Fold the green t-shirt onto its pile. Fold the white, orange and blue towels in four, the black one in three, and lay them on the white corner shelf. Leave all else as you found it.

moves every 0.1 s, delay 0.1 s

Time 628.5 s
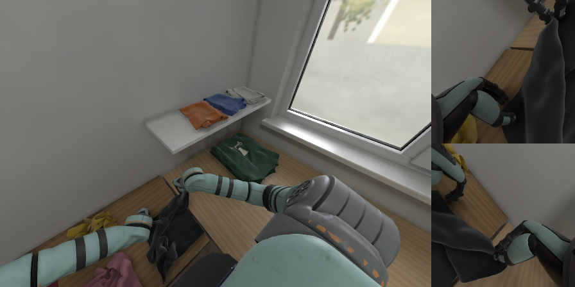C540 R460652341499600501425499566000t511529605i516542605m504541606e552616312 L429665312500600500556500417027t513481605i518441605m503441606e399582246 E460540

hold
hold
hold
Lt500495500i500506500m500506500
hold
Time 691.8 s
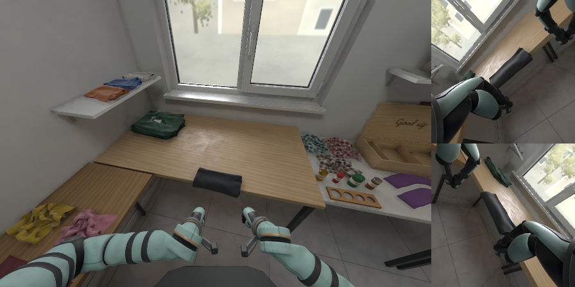C540 R528649306498599510479490597000t511537603i519541605m503542605e593621236 L485649307501599510490510401000t511464603i519460605m503458605e407612272 E500540

hold
hold
R500503499e492508491 L500503499e503515483
R500510498e483520482 L501510498e509535463
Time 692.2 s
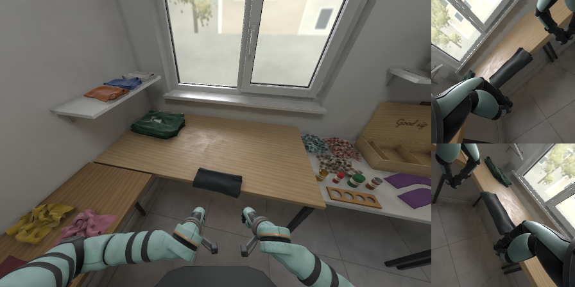C541 R528649306498599510479490597000t511537603i520541605m503542605e594620235 L485649306501599510490510401000t511464603i519460605m504458605e408612271 E500540

R500517498e479528480 L500517498e514545456
R499522498e479530480 L499522499e517545456
R499525499500500500500e480528482 L499525499e518541459
R500521500e484526487 L500522500e517535467
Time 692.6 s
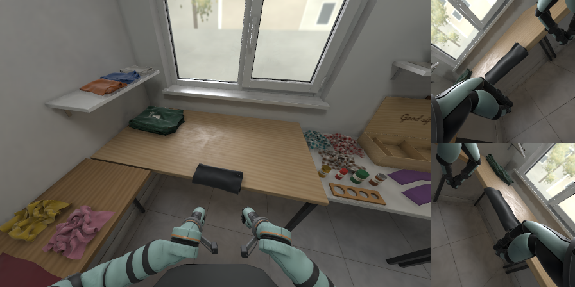C541 R528650304498600510479490597000t511537603i520541605m503542605e585623226 L485650305501600509490509401000t511464603i519460605m504458605e413621253 E500540

R500518500e486524490 L500519500500500500500e517531474
R500518500e485523490 L500518500e517529475
R500518500e485523490 L500518499e519527474
R500518500e484522490 L500517499e522526473
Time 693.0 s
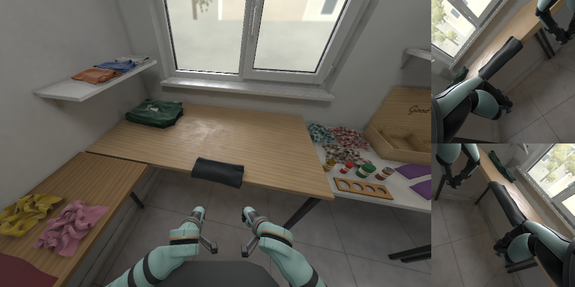C543 R528650301498600509479491597000t511537603i519541605m503542605e579624217 L485649301501600509490509401000t511464603i519460605m504458605e420625236 E500540

R500515500t500500499e481522490 L500515500501500500500i499500500e526524471
R499508499e479519490 L500509500e530520472
Re483510492 Le525509477
R500499500t500501500
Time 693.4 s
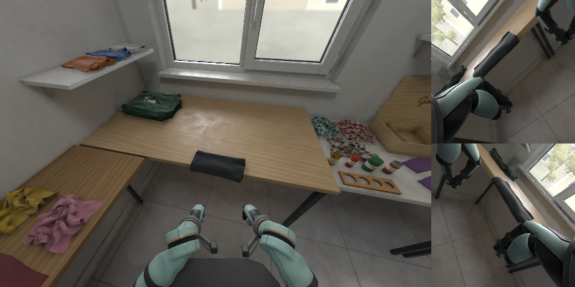C544 R528646298497600509479490597000t511537602i519541605m503542605e570624210 L485646298502600509490509401000t511464603i519459605m504458605e432626221 E500540

hold
hold
hold
R499499502503500500500t500499500i500501500m500501500 L499499502503500500500t500500499i501499500m499500500
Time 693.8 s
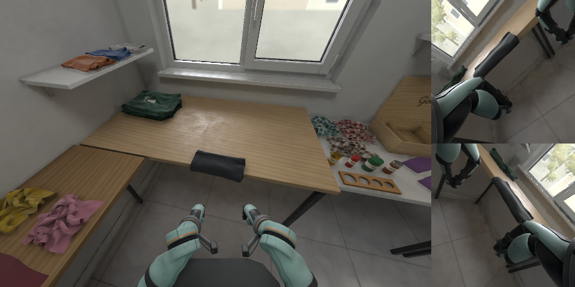C544 R528646298498600510479490597000t511537602i519541605m503542605e569625209 L485646298501600509490510401000t511464603i519459605m504458605e435627218 E500540

R499498504505500501500t500487503i501512503m499513503 L499499505505500500500t500511502i502488503m499488502e486500507
R500498505507500502500t500470503i501530504m498529503 L498498508507500499500t500529502i503470503m500475502e479500513
R499498507509500502500t500463501i501533501m500532500 L497498511509500499500t501537501i502462501m500467500
R498498508511500502500t501472499i500527498 L497499512511500499500t501528499i499474499e486498504
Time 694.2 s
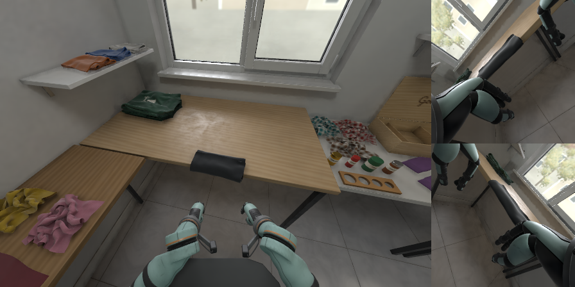C544 R528646300496598518479481596030t511518606i521560609m502561608e571624209 L484646302502598518490518402028t511481606i521441609m503441607e429627221 E500540

R499499509512499503500i498517497m502514497 L496498513513500499500i497481497m500484498e486498502
R499499509512499503500i498510497 L496498514513501499500i498488497e485498504
R500498510513500503500t500498500i498506498 L496498515513501498500e486498505
R499498510513500503500i499504498 L496498515513500498500e487497506
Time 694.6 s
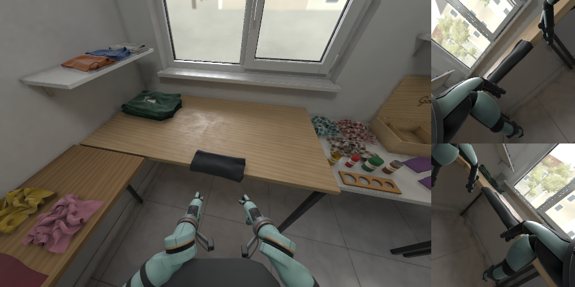C544 R527645305492593536480464591069t512497604i519577607m503580605e575623207 L483645308504593536490537407070t512502604i519421607m503420605e423626223 E500540

R499499510513500503500t501501500i499503498 L496499514513500499500t501499500i499496498
R499498510513500503500i500503498 L496499515513500499500t501499500i499497498
R499498510513500503500i500503498 L496498515513500498500i500497498
R499499510513500503500i500503498 L496498515513500499500i500497498
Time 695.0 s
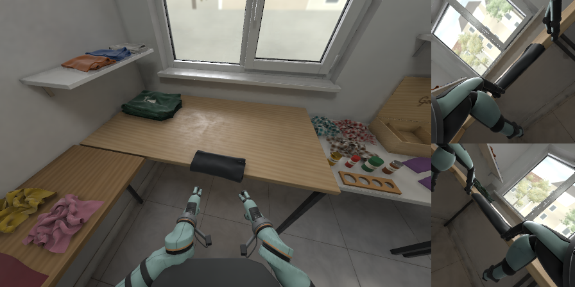C544 R527645310488584553482445582068t512498604i517577607m504581605e574622205 L481645316506584554491554417070t512502604i518420607m503419605e419625226 E500540

R499499510513499503500i500503498 L496498515513500499500i500497498
R498498510513499503500i500504498 L496499514513500498500i500497498
R499498510513500503500i500504498 L496499514513500498500i500496498
R499498510513500503500i500504498 L496498515513500499500i500496498e498500511
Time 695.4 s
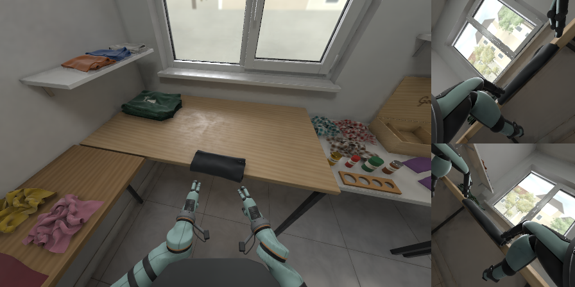C544 R526644316484571569484430569068t513498604i517577607m504581605e567623203 L479644323508571570493570429070t513502604i517420607m503419605e418625228 E500540

R498499510512500503500i501503498 L496498515513500499500
R498499510512500503500i501503498 L496499515513500499500
R499498510513500503500i500503498e473500509 L497499515513500499500
R499498509512500503500i500504498 L498499513512501499500
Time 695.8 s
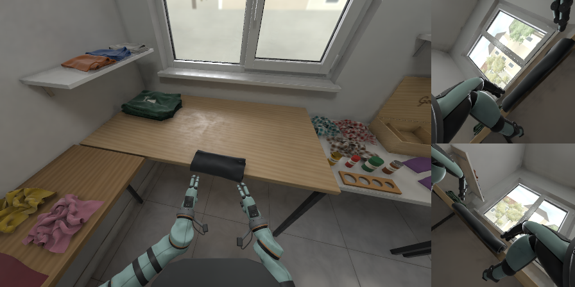C544 R526644321481556581487417554068t513498604i518577608m504581605e551623203 L478644331509556583494583445070t513502604i517420607m503419605e418625233 E500540

R500499508510500503500i500504498 L498498511510501499500
R500498506507500502500i500504498e498503510 L498499509508500499500
R500498504505500501500i500504498 L498499507506499500500
R500498502i500504498
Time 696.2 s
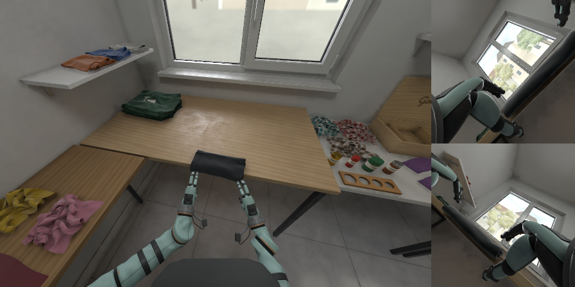C544 R525643324479544588490410542068t513498604i517577607m504581605e546624207 L477643336510543590495590457070t513502604i517420607m503419605e418625239 E500540

R500499500501500500500i500504498
Ri500503498
Ri501503498
R500499500i501503498 L500498500
R499498503501500501500i500504498 L501498503501500499500
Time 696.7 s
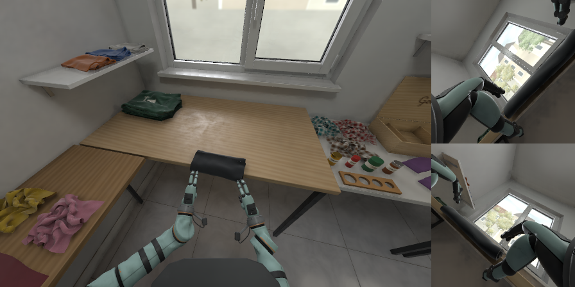C544 R525643325479542588490409541068t513498604i517577607m504581605e546624209 L477643336509542590495591458070t513502604i517420607m503419605e418625240 E500540

R498497508502500501500i500504498e503503509 L501497507503500499500
R497496513504500501500i500504498e505504515 L501496512504500500500
R497496515505500501500i500504498e504504518 L502495515505500500500
R497496516505500501500i500504498e504504520 L502496516505500500500
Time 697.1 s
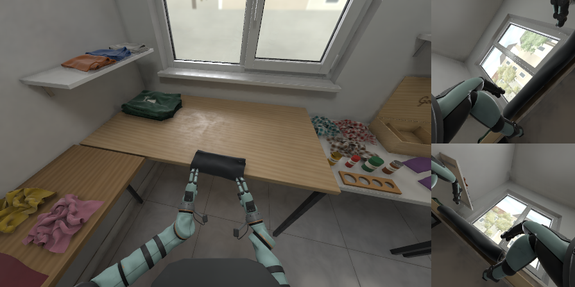C544 R524642328479538590491408537068t513498604i517577607m504581605e546625213 L477642340510538592496592462070t513502604i517420607m503419605e419624243 E500540

R496496517505500501500i500503498e504504521 L502497516505500500500
R495497517505500501500i500503498e503503522 L502496516505500499500
R496497517504500501500i501503498e503503522 L502497515505500499500
R496497517504500501500i501504498e504502522 L502498515504500500500
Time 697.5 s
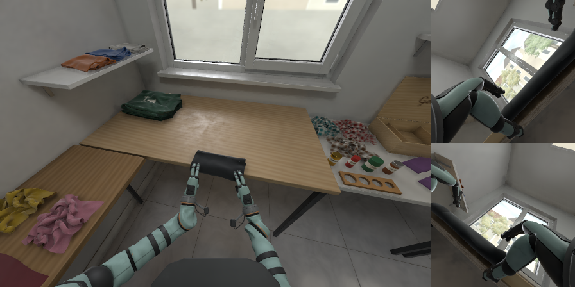C544 R522641336478531593493405530068t513498604i517577607m504581605e548627222 L478641347510531595497595469070t513502604i517420607m503419605e423624251 E500540

R496498516504500501500i500504498e504501522 L502497514504500500500
R497498513503500501500i500504498e504500519 L501497511503500500500
R498498509502500500500i500504498e503500513 L501498508502500500500
R498498503501500500500i500504498
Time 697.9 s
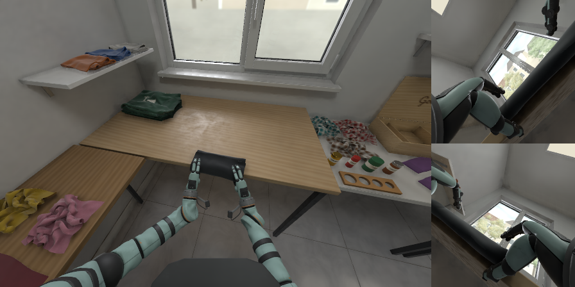C544 R521641344478525594494403524068t513498604i517577607m504581605e550627231 L479640354510525596497597475070t513502604i517420607m503419605e427622257 E500540

R499499500i500503498 L501498500
Ri500503498 L500499499
Ri500503498
Rt500504500i500508498m500497500 Lt500496500i500495498m500503500
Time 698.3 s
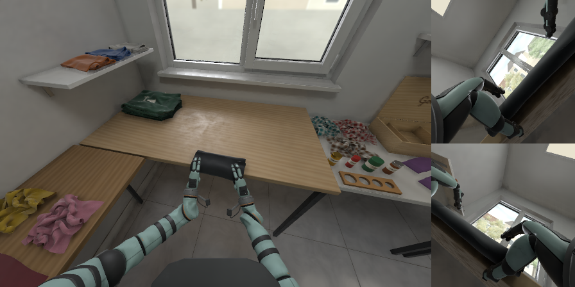C544 R520640345478524594494403523068t513498604i517577607m504581605e550627233 L479640355510524597497597476070t513502604i517420607m503419605e428622258 E500540

R500498499t500506500i501506498m500495500 L500498499t500494500i500497498m500505500
R500497498t500506500i501505498m500495500e505500500 Lt500494500
R501497498t500506500m500495500e506501500 L500497499t500494500i501498499m500505500
R501498498t500506500i500503498m500495500e505501500 L500497498t500494500i501497498m500505500
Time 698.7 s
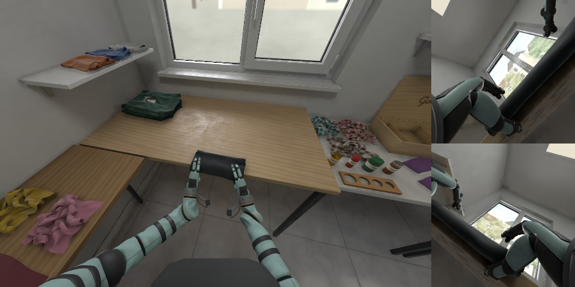C544 R520640345478524594494403523061t513504604i518580607m504576605e551628233 L479640355510524597497597476062t513496604i517420607m503424605e427622258 E500540

R500498498t500506500i500503498m500495500e505500501 L500497498t500495500i500497498m500505500
R500497498t500505500i500508498m500495500e504500501 Lt500495500i500492498m500505500
Rt500505500m500495500e504500501 L500497498t500495500m500505500
R501498499t500505500m500495500 Lt500495500m500505500
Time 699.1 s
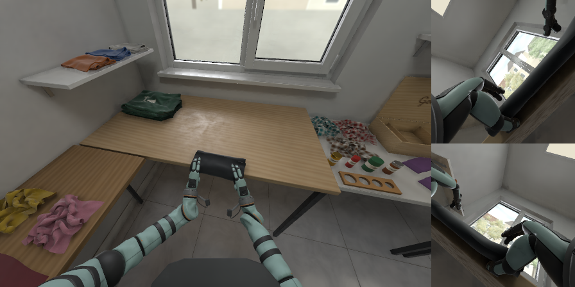C544 R520640344478524594494403523054t513510604i518583606m504570605e553628233 L479640354510524596497597476054t513490604i518417606m503430605e427622258 E500540

R501497499m500495500 L500497499m500505500
R500497498t500503500m500495500e505501501 L500497499t500497500m500505500
R500497498t500503500m500495500e507501501 L500497498t500497500m500505500
R501497499m500495500e505500501 Lm500505500
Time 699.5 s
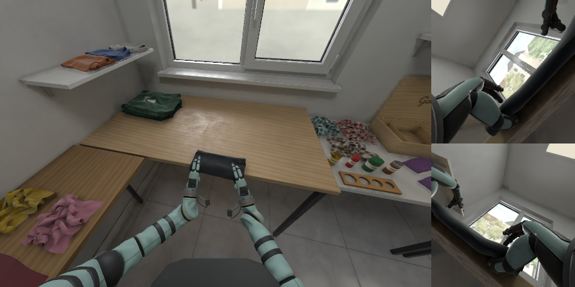C544 R520639344478524594494403523048t513514604i518587605m504563605e555628233 L479639354510524596497597476049t513486604i518413605m503436605e427622257 E500540

R500497498t500503500m500495500 L500497498t500497500m500505500
R500497498m500495500 Lm500505500
Rt500502500m500495500 L500498498t500498500m500505500
Rt499502500m500495500 Lt500498500m500505500
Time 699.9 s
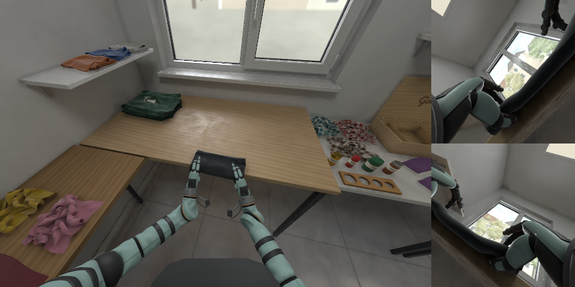C544 R521639344478524594494403523043t513517604i518587605m504557605e556628232 L479639354510524597497597476043t513483604i518413605m503442605e426622257 E500540

R501499498t499502500m500495500 Lt500498500m500505500
Rt500503500m500495500 L500499499t500497500m500505500
R500500499m500495500 L500500498m500505500
R500500499t500503500m500495500 Lt500497500m500505500
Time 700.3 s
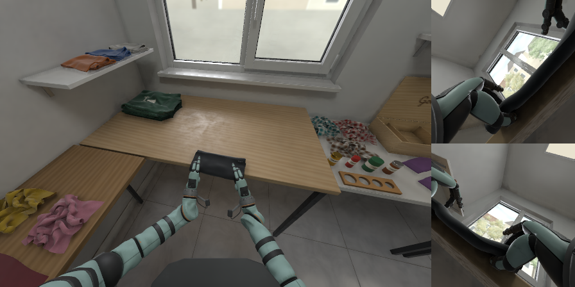C544 R521639343478524594494403523037t513519604i518587605m504551605e556628232 L479639353510524597497597476038t513481604i518413605m503449605e426622257 E500540

R500499498t500503500m500495500 L500500498m500506500
R500500498m500495500 Lt499497500m500506500
Rt500503500m500494500 L500499498m500506499
R500500499t500503500m500494499 L500500499t500497500m500507499
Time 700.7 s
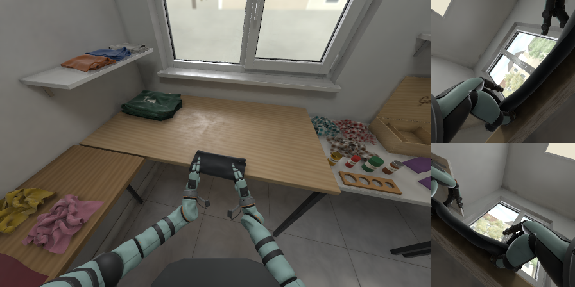C544 R521639343478524594494403523032t513522604i518587605m504546606e556628232 L479639353510524597497597476033t513478604i518413605m503454606e426622257 E500540

Rt500503500m500493499 L500500499t500496500m500507499
Rt500503500m500493499 Lm501506499
R501499499t500503500m500497498 Lt500496500m501502498
Rt500504500 Lt500495500
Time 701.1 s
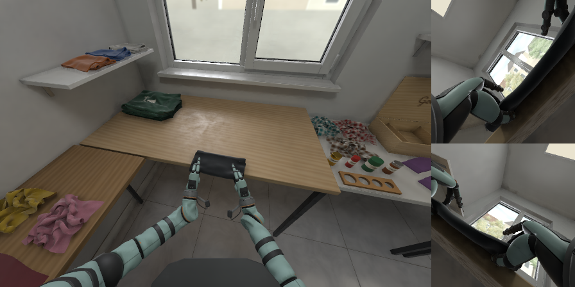C544 R521639343478524594494403523029t513524605i518587605m503543608e556628232 L479640353510524597497597476031t512477605i518413605m503456608e426623257 E500540

Rt500505500 L500499500t500494500
Rt500505500 Lt500493499
Rt500505499 Lt500493499
R500499499t500506499 Lt500493499
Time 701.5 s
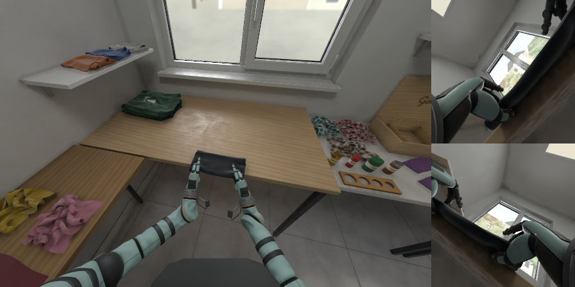C544 R521640343478524594494403523026t513527605i518587605m503545607e556628232 L479640353510524597497597476028t513473605i518413605m503453607e426622257 E500540

Rm500496498
Lt500494499
Lt500496498i500502500m500506497
R500497499t501507497i500496501m501494497 L500497499t501489496i500507502m501509496
R500493500498500500500t501514495i500491503m501491496 L500493500498500500500t502482493i500512503m501511495
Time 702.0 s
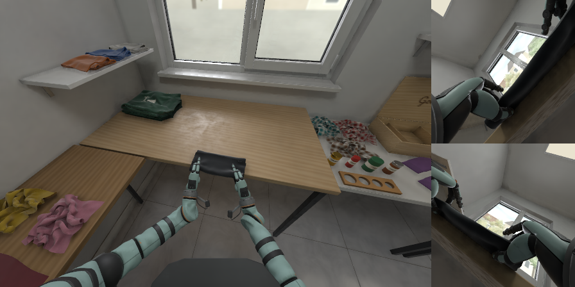C544 R521640343478524594494403523025t513529605i518587605m503546607e556628232 L479640353510524597497597476025t513471605i518414605m503452607e426622257 E500540

R500489501497500499500t502520492i499487503m501489495 L500489501496500500500t502481492i500511502m501512494
R501484502495500499500t502518493 L501485502495500500500
R501480503493500498500 L501480503494500501500t501484493i500503500
R501477504492500498500 L501477505492500501500
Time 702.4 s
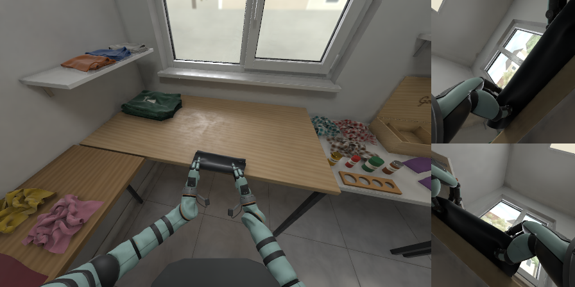C544 R521636344478529593493404528013t514535603i517575608m503546607e556628230 L479636354510529595497596471014t514466603i518426608m503452607e424622255 E500540

R502475506491500498500 L502476506490500501500
R502476507491500498500 L502476507490500501500
R502478508491500498500 L502477508491500501500
R502478509490500498500 L502478510491500501500
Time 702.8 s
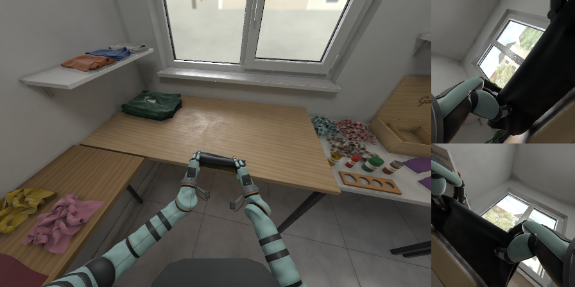C544 R522626347479542588490409541010t515537603i517573608m502546607e555628229 L480627357510543590495590457014t514466603i518427608m503452607e423623254 E500540

R502478510490500497500 L502478510490500501500
R503478510491500497500e501499517 L502477509491500501500
R503477509492500498500e506499520 L503476509492500501500
R503476509492500498500e507498523 L503476510492500501500
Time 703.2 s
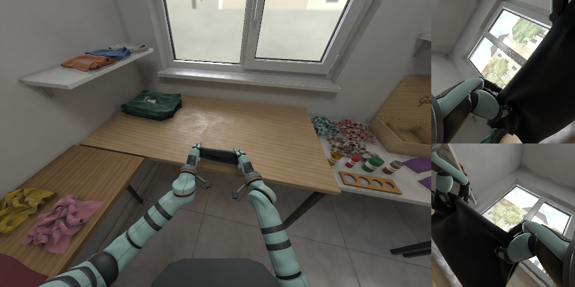C544 R523618351481556581486417554010t516537602i517573608m502546607e554628235 L481618361509555583494583445014t514466603i518427608m503452607e424621258 E500540

R502476509493500498500e508497524 L503477509492500501500
R502478508494501499500e510496524 L503478507493500501500
R501481506495501499500e511496522 L502481506495500500500
R501485504496500499500e509496518 L501485504496500500500
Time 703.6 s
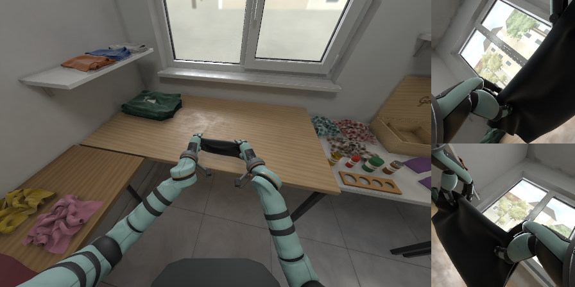C544 R524608355482565574485424563010t516537602i517573608m502546607e557626245 L482608365508565576492576436014t514466603i518427608m503453607e425618267 E500540

R501489502i500499500e506497512 L501489502497500500500
R501493500499500499500
R500497499 L500497499
R500498499500500500500
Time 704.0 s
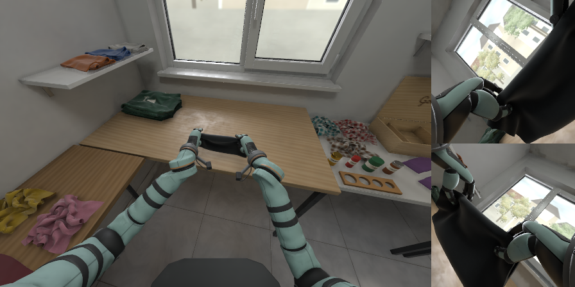C544 R524604357483568571484427566009t516537602i517572608m502546607e560625250 L482604366508568573492573432014t515466603i518427608m503453607e425616270 E500540

hold
R500499499
hold
hold
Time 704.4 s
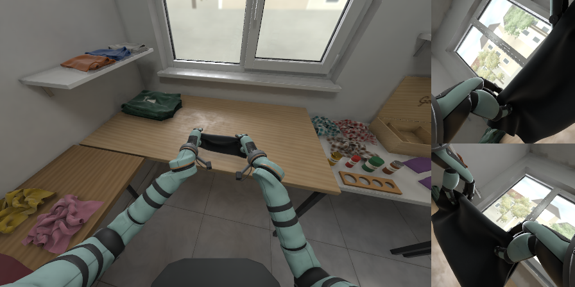C544 R524604357483568571484427566009t516537602i517572608m502546607e560625250 L482604366508568573492573433014t515466603i518427608m503453607e425616270 E500540

hold
hold
hold
hold
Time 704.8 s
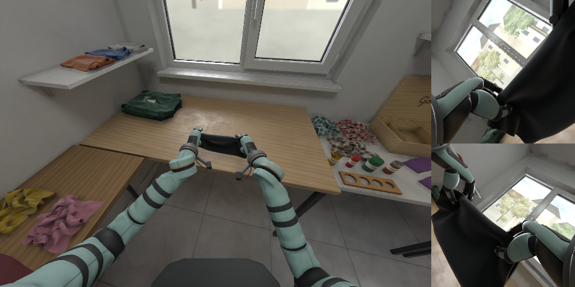C544 R524604357483568571484427566009t516537602i517572608m502546607e560625250 L482604366508568573492573433014t515466603i518427608m503453607e425616270 E500540

hold
hold
R500496499 L500496499
R500491499e498494500 L500491499e512499494
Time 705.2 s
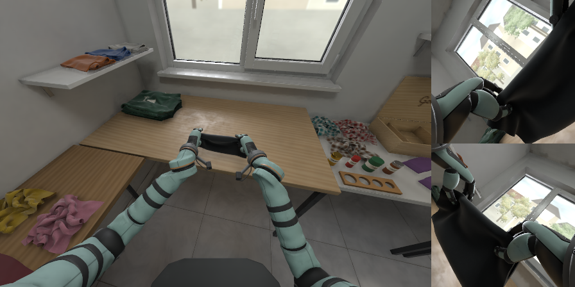C544 R524604357483568571484427566009t516537602i517572608m502546607e560625250 L482604366508568573492573433014t515466603i518427608m503453607e425616270 E500540

R500485499e497486499 L500485499e519495488
R500480498e497480498 L500480498e519487487
R500476498e498477499 L500476498501499500500e518483489
R500472499e498476501 L500473498e517481492
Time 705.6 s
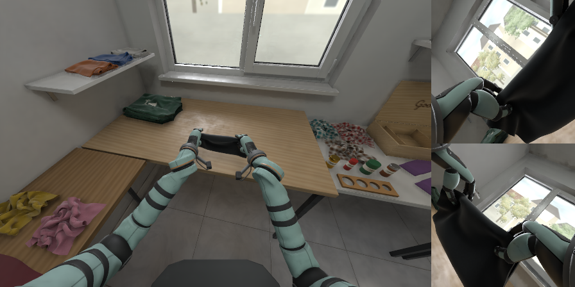C543 R524603359483568571484427566009t516537602i517572608m502546607e559625252 L482603368508568573492573433014t515466603i518427608m503453607e431618268 E500540

R500474499e498477501 L500474499e514480494
R500478499e499478499 L500478500e511480494
R500480500e499478498 L499480500e510480494
R500480499e499478498 L499480499e509480495
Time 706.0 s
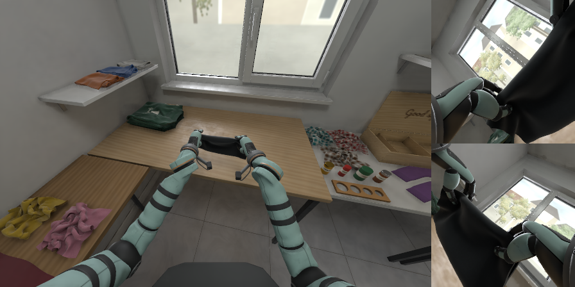C542 R524603362483568571484427566009t516537602i517572608m502546607e558625255 L482603372508567573492574433013t515466603i518427608m503453607e438620269 E500540

R500479498e499479498 L500479498e508480495
R500480499e499479498 L500480498e508480496
R500481499e500479498 L500482499e507480496
R500480499e500479499 L500480499499500500500e509479496
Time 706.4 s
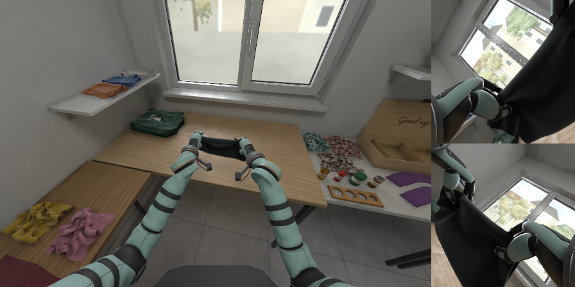C541 R524604364483568571484427566009t516537602i517572608m502546607e558625257 L482604374508567574493574433013t515466603i518427608m503453607e441621269 E500540

R500479499e499478499 L500478499e509479496
R500480499e499479499 L500480499e508479496
R500480499e499479499 L500480499e509480496
R500480499e499480499 L499480499e510480495
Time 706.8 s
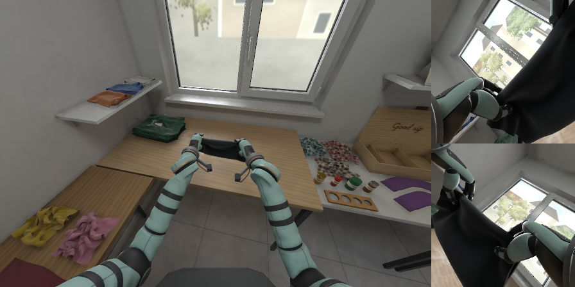C540 R524605366483568571484427566009t516537602i517572608m502546607e558625258 L482605376508568573492573432013t515466603i518427608m503453607e445621268 E500540

R500483499e499480498 L500483499e511481494
R500489499e499484497 L500489499e510484494
R500494499 L500494499e509492495
R500498499 Le506499498
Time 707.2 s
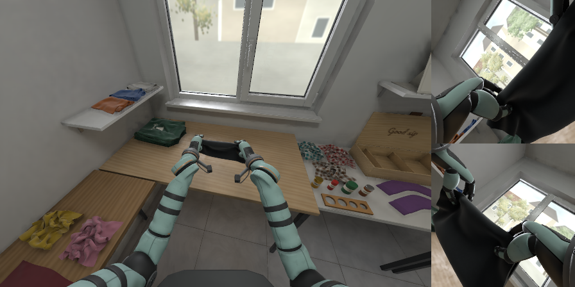C540 R524606367483568571484427566009t516537602i517572608m502546607e557625258 L482607377508568573492573432013t515466603i518427608m503453607e449622267 E500540

hold
hold
hold
hold
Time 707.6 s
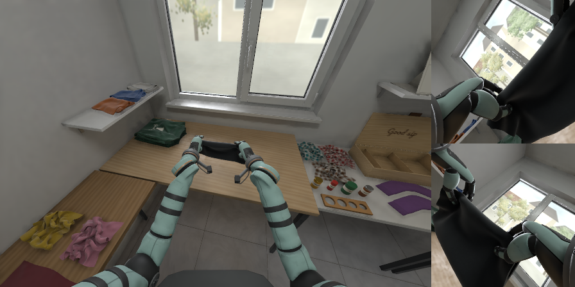C540 R524607367483568571484427566009t516537602i517572608m502546607e557625258 L482607377508568573492573432013t515466603i518427608m503453607e451622266 E500540

hold
hold
Re510499504
Re531495510
Re545490516
